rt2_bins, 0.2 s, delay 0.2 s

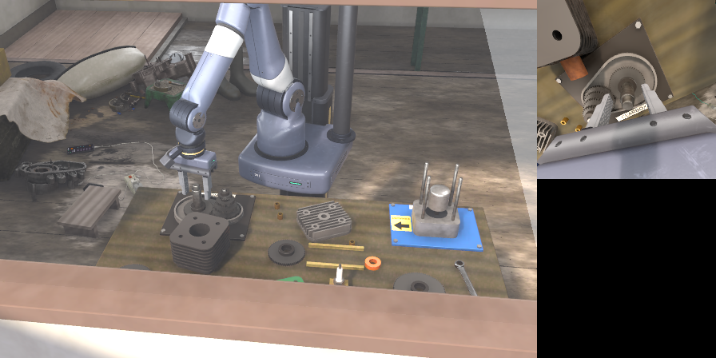R 395 -110 79, 0 0 -100, 0 -100 0, 54. Base. Camera 1474 539 961, -76 -32 -56, -37 93 -2

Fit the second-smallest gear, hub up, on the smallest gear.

0 134 154 138 128 128 128 129 128 128 128
